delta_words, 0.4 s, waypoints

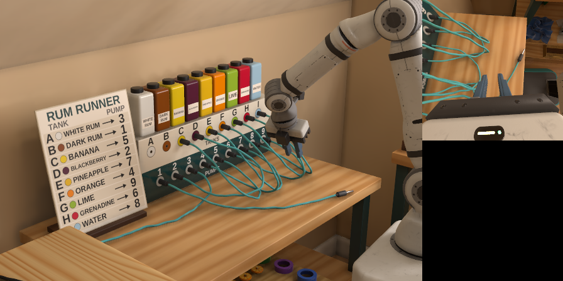R 231 654 1704, 26 87 42, 85 0 -52, 23. Base. Camera 799, 0 34 94, 100 1 0

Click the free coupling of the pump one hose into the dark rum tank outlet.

R right 126 down 48 away 6 cw 28 close 1 B500500500
